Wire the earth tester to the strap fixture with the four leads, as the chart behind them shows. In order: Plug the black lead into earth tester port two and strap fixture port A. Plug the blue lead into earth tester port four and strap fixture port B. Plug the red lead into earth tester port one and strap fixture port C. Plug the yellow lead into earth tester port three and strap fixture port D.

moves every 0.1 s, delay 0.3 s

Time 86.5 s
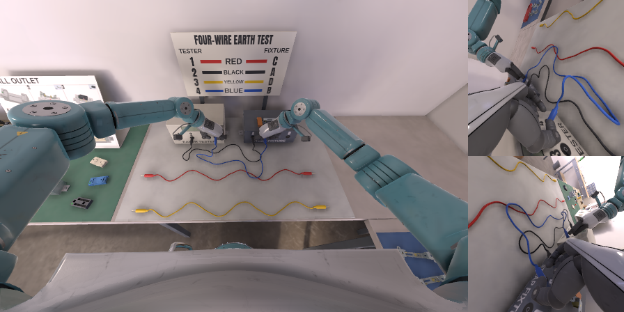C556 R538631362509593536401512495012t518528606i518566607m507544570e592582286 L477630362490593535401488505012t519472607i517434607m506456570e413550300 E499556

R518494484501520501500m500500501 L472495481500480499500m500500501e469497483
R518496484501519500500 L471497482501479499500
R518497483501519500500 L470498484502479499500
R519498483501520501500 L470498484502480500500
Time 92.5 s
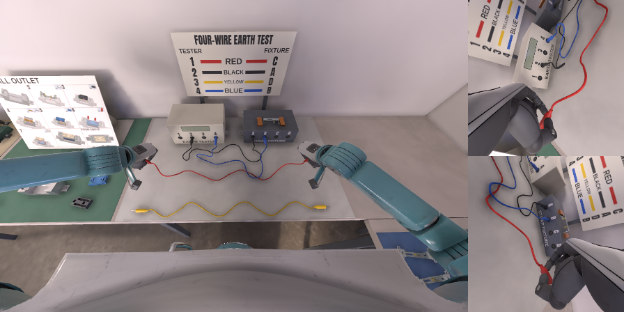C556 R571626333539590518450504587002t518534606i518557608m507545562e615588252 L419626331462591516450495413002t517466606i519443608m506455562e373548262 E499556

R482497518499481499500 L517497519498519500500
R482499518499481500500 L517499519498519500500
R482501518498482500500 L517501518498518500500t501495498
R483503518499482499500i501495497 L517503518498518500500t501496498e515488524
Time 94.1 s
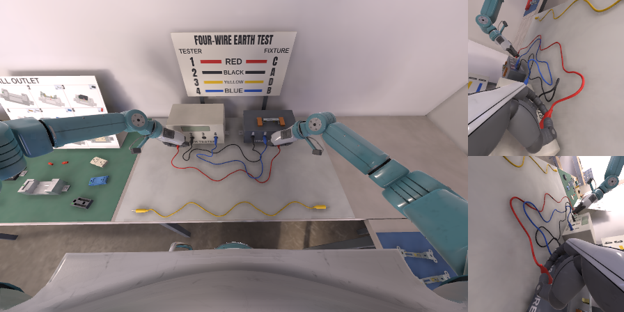C556 R549638358511591540401512501002t518534606i519557608m507545562e601583279 L440638356488593533401488497002t518466606i519443608m506455562e394554287 E499556

hold
hold
hold
R499501503 L500499501
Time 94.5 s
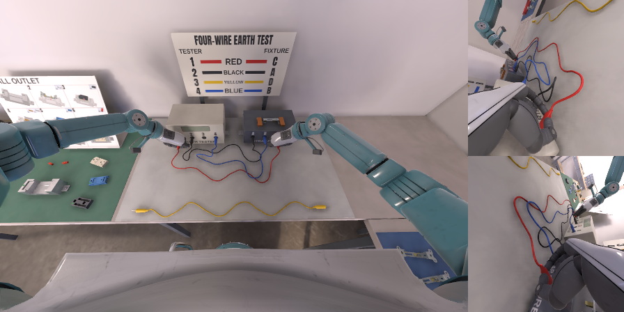C556 R549639358510591540401512499002t518534606i518557608m507545562e600583280 L440639356489593534401488499002t517466606i519443608m506455562e394555288 E499556

R498502505 L500498503
R499501505 L500498504
R500500504 L500499504
R500500504 L500500504
R500500504 L500500504
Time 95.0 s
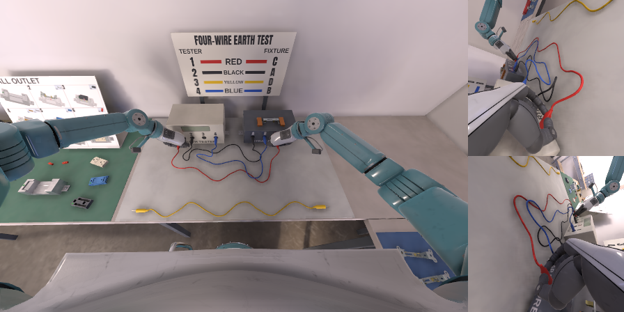C556 R549639359510591540401512499002t518534606i518557608m507545562e599583281 L440639357488593534401488499002t517466606i519443608m506455562e395555288 E499556

R501500504498499499500 L500500504
R501499503497498499500 L500500503
R501499502498498500500 L500500503
R500499502i501495497 L499500502
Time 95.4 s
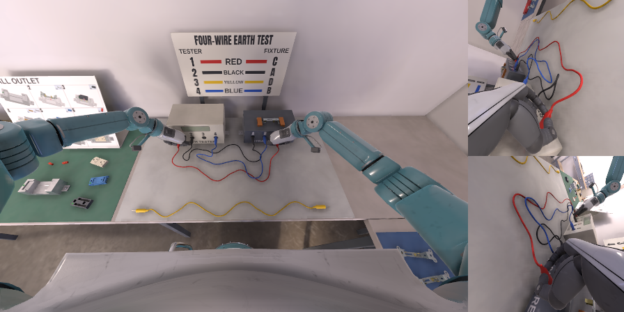C556 R549639361510591540401512499002t518534606i518557608m507545562e597582282 L440638359488594534401488499002t517466606i519443608m506455562e396556289 E499556

Rt500505498i501494496 Lt501495498
R500500501t500506498i501493496 Lt501494497i501506496
Rt501507497 Lt501493497i502507496
Rt501508497i502492495 Lt501492496i502508495
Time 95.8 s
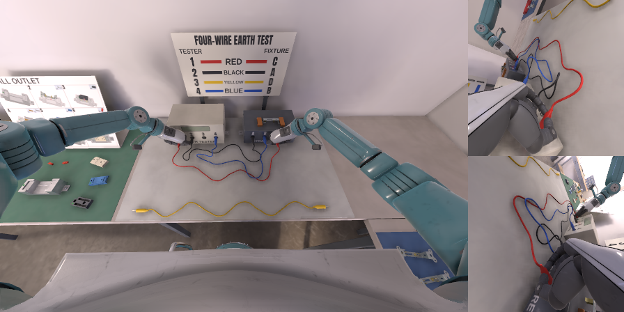C556 R549639362510592537401512497002t518534606i518557608m507545562e596582284 L440639359488594534401488499002t518466606i519443608m506455562e396556289 E499556

Rt501509496i502491494 Lt501491496i502509495
R500500502499498500500t502516491i504484489m500500501 L500500502500502500500t501485493i502514491m500500501
R500499504499496500500t502518490i504482488 L500500504500504500500t500488494i501512492
R500499507500495500500t502521487i505480485 L500499507500505500500t501486493i502514491
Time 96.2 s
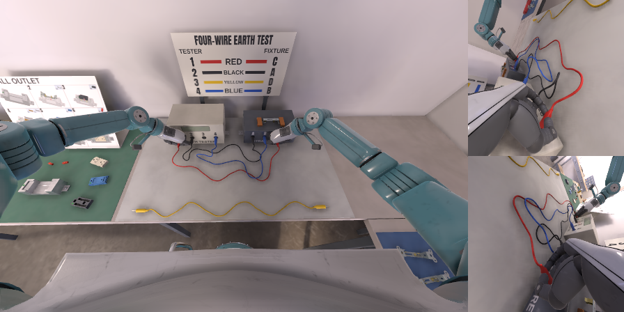C556 R549639362510592538401512497002t518534606i519557607m507545562e596582284 L440639360488593534401488499002t518466606i520443607m506455562e396556289 E499556

R501499510501494500500t502524485i505478483 L500499510500506500500t501483491i502516489
R501499511500494500500t503526482i506476480 L501499511500507500500t501480488i501518487
R500498511500494500500 L500499511500506500500t502478486i504520485m500500499
R500497513501495500500m500500499 L499498513501505500500t502476484i505522483
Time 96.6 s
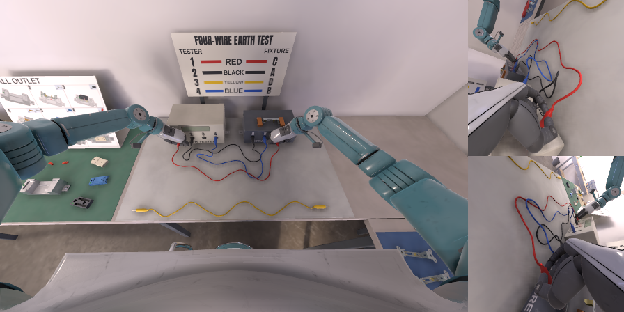C556 R549639363508592537401512491001t519535606i519557607m507545563e594581286 L440638361490593534401488505001t519465606i520443607m506455563e399558291 E499556

R500498514501497500500 L500499514501503500500t501474482i505524480
R501499512 L500498513
R501498510501500500500t500525482i506476482 Lt500474481i506524481
R501498511 L499498511
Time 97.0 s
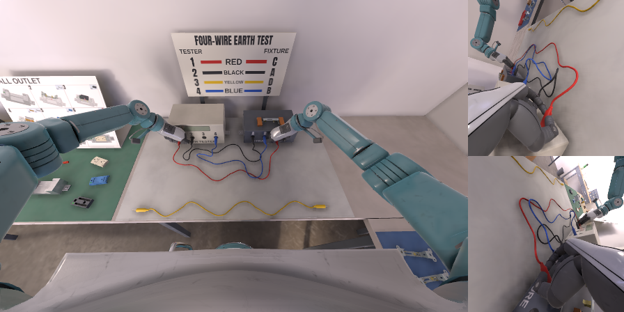C556 R549639366504593538402512482000t522536606i519557607m507545563e590579290 L440638364493594535402488514000t522464606i519443608m506455562e403560293 E499556

hold
hold
hold
hold
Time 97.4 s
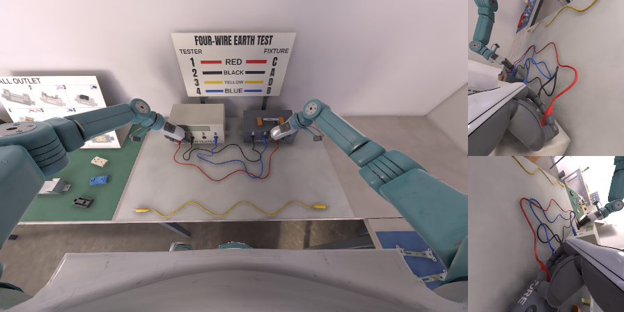C556 R549639367504593537403512481000t523536606i518557607m507545562e589579291 L440639365494594534402488515000t523463606i519443608m506455562e404560294 E499556

R500499506t499518489i504482488 L499499506t499481488i504519488
R500500502t499506497i501494497 L500499502t499494497i501506497
R500500500t500499500i500501500 L500499501t500501500i500499500
R500500500t500498500 L500500500t500502500
R500501500t500498500i500502500 L500500500t500502500i500498500
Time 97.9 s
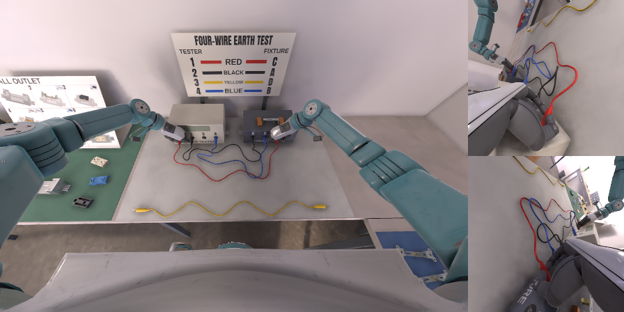C556 R549639366504592538403512481000t524536606i518557608m507545562e590579290 L440638364493593535402488514000t523464606i519443608m506455562e403560293 E499556

R500500500t500498501i500502500 L500499499t500503500i500498499
R500495498t498494500i499507500m500499502 L500495498t498506500i499494500m500501502
R501488496500502500500t496493500m500499506 L499489496500499500500t496506500i499494500m500501506
R503482491500506500500t495496500i499504500m500500507 L498482491500494500500t496504500i499496500m500500507e481482493
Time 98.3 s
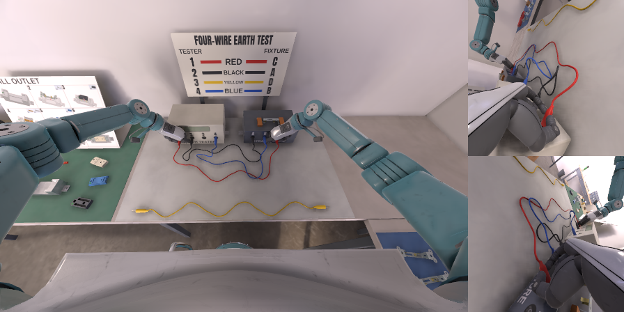C556 R549638366504592538402512482004t524534606i518560608m507545562e591579289 L440638364493593535402488514004t523466606i518440608m506455562e402559292 E499556

R505478486501510500500m500500506 L495477486501489500500t497501500m500500506e473475488
R510479481501515501500t498501500m500500506e532497479 L493478480501485499500t498500500m500500506
R513482477501518501500t499498500i500503500 L490482476502483499500t498503500i500497500
R515488474501519501500t499498500 L488488473502481499500
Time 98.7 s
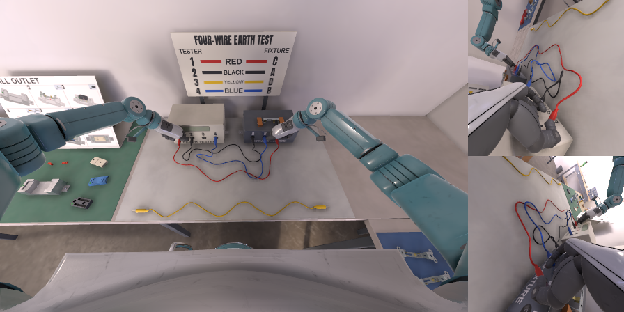C556 R550631362508592538401512490012t519528606i517565608m507544569e598579285 L439631360490593535401487505011t519472606i517434608m506456569e394552288 E499556

R516492473501519501500i500502500 L488492471501480499500i500498500
R517495472501519501500m500500501 L488496470501481499500m500500501
R518497472501519501500 L488498470501481499500e480498473
R517500472501520501500 L488500470501481499500
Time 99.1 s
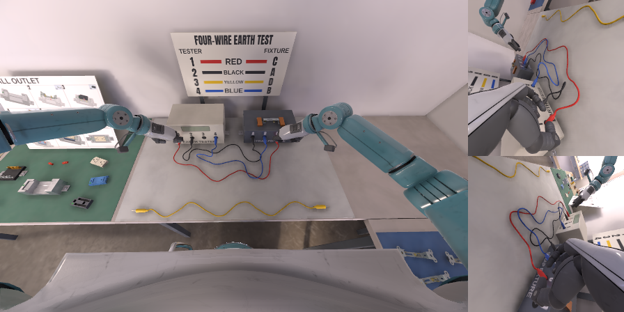C556 R557626352517591537402511517015t518526606i517568608m507544573e611578273 L434625349482592534403489478015t517474606i517432608m506456573e383542279 E499556

R517501472501520501500 L486501471501480499500
R517502472501519501500 L486502471502480499500
R517503471501519501500 L487503471502480500500
R516504471501520501500 L488504471502480500500
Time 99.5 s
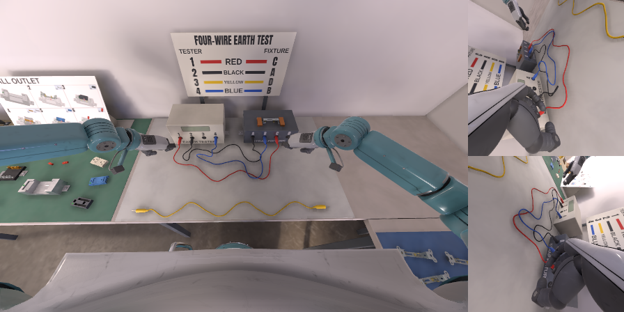C556 R565625340526591532411509544015t518526606i517568608m507544574e620576261 L428625336474592530412491453015t517474606i517432608m506456574e375543267 E499556

R515505471502520501500 L488505471502480500500
R514507472502520501500 L489506471502480500500
R514508471501519501500 L491507471502481499500
R513509471501519501500 L492509470502481499500
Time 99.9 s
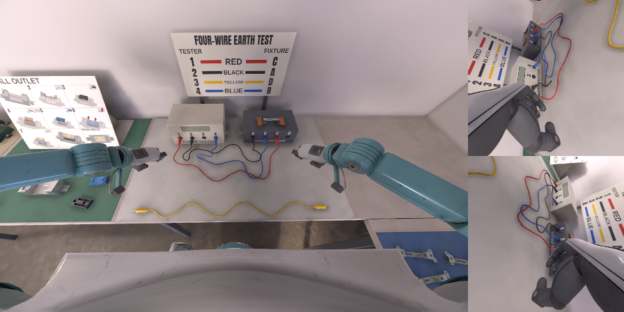C556 R572627327533591526427507568015t518526606i517568608m507544574e626574249 L423627323467591523430493429015t517474606i517432608m506456574e370547256 E499556

R510510470501520501500 L493510470502481500500
R509511470501520500500 L494511471501480500500
R507512470501520500500 L495512471501480499500
R505514470501519501500 L496514471502481499500
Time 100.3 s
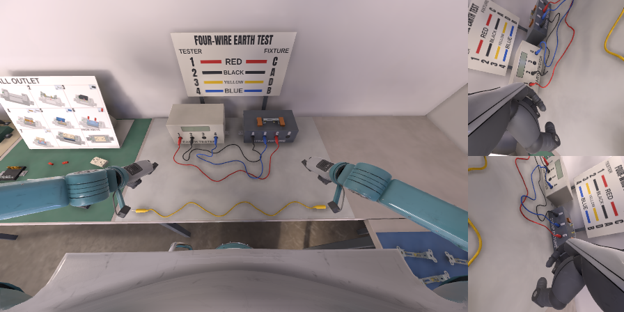C556 R577630314537591518449504586015t518526606i517568608m507544574e627574239 L419630310462591516453496412015t517474606i517432608m506456574e369550250 E499556

R504515471501519501500 L498515471502481500500e505515507
R503515472501520500500 L499515472501481500500e507517510
R502514474501519500500 L499514475501481500500e508518509
R501510481501514500500 L499511481501486500500
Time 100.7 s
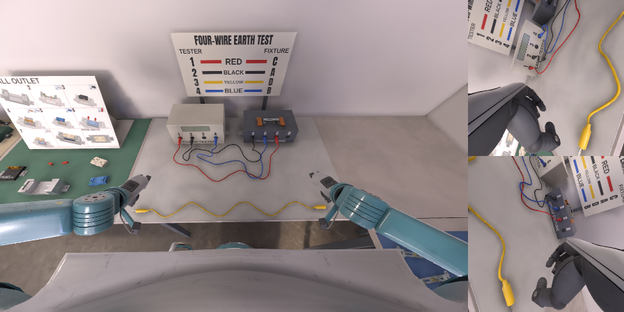C556 R580636301540591508475502597015t518526606i517568608m507544574e624579229 L417636297459591507479498402015t517474606i517432608m506456574e370555250 E499556

R500507489500509500500 L500506489501491500500
R500504496 L501503495
R500501499500501500500
hold
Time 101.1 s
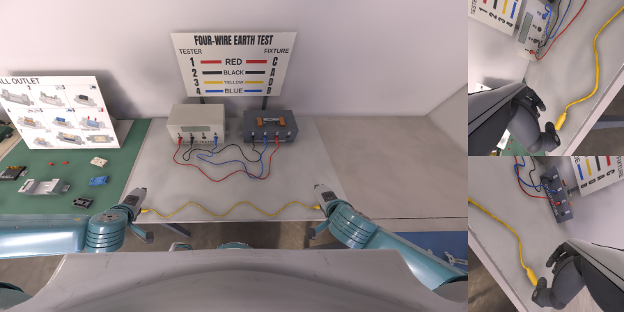C556 R581641293540591501497501600015t518526606i517568608m507544574e619585223 L417640289459591500500500400015t517474606i517432608m506456574e373561253 E499556

hold
hold
R500509500 L500509500500499500500
R501516500 L500517500
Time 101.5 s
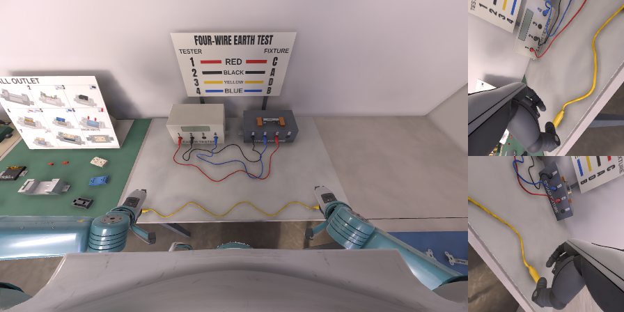C556 R581641292540591500498500600015t518526606i517568608m507544574e619585222 L417640288459591500501500400015t517474606i517432608m506456574e373561253 E499556

R501517500 L500518500
R500514500t500503500i500497500 L499515501t500498500i500503500
R499511500t500505500i500495500 L500511500t500495500i500505500
R500507500i500495500 L500507500i500505500
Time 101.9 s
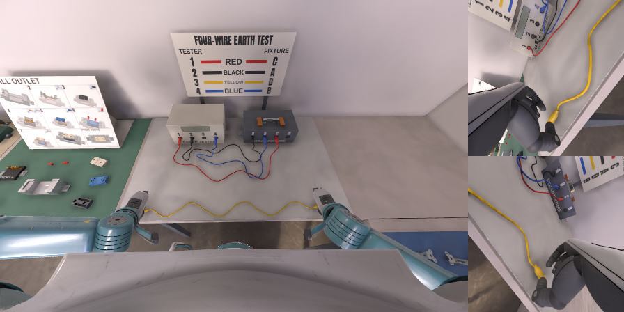C556 R581646292541591500498501600015t518526606i517568608m507544574e618587221 L417646288459591499502500400015t517474606i517432608m506456574e375564254 E499556

Ri501495500 Li500505500
R500503499i501495500 Li500505500
Rt500501500 Lt500498500
Rt500502500i500496501 Li500504500
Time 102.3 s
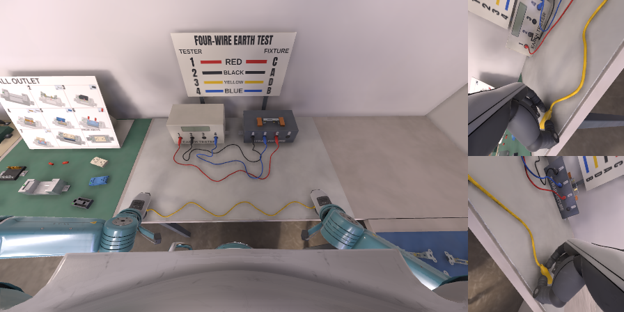C556 R581648293540591501498500600008t518531606i518563607m507544574e617588221 L417648289459591500503501400009t517470606i518436607m506456574e375566255 E499556

Rt500503500i500496501 Lt501497500i501504501
Rt500504500i500496501 Lt501497500
Rt500499500i500496500 L500503498499500500500t501497500i501504501
Rt501502499i501498499m500500499 L500502498i500504501
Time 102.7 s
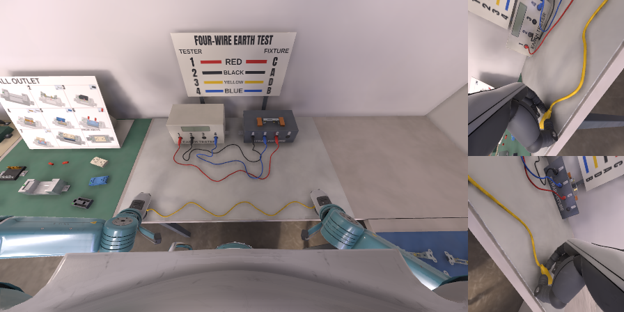C556 R581648293540592501498500600004t517533606i518559607m507544574e617588221 L417649289459591500502501400005t517468606i518440607m506456574e375566255 E499556

R500500498t501506497i501495497m500500497 L500500498t501500500i500501500
R500496498t501510495i501492496 L500496498t501496498i501504498m500500498
R501492499500499499500i501492496m500500497 L499493498t501492496i501507496m500500497
R500491500t501506497i501494497m500500497 L499491500t500494497i500505497m500500497
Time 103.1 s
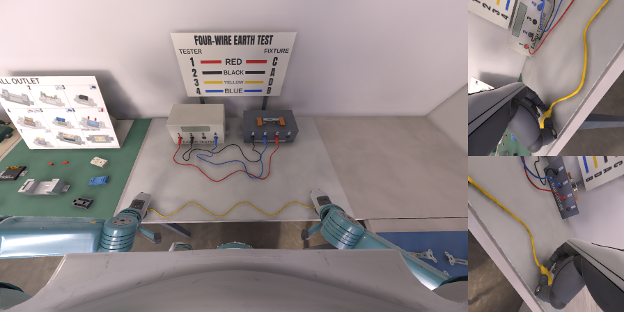C556 R581648293540592501498500600002t518534606i519558607m507544573e617588221 L417648289459591499503500400002t518466607i518441608m506456574e375566254 E499556

R500494500500500500500t501503499i501496498m500500497 L500494500t500496499i500504499m500500497
Rt500503499m500500497 Lm500500497
Rm500500497 Lm500500497
Rm500500497 Lt500496498i501504498m500500497
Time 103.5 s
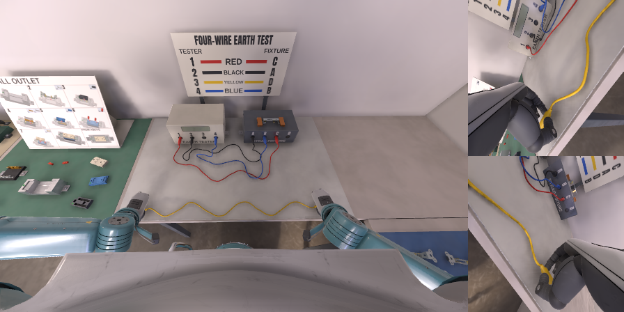C556 R581645292541591501497500600001t518535606i518558607m507544569e618587221 L417645288459591499502500400001t518465606i518442607m506456571e374564254 E499556

R500499501500499500500 L500499501
R500495506500496500500m500500497 L500495506499504500500m500500497
R500490512499491500500 L500489513499509500500
R499484519499486499500 L501483520499514501500m500500497
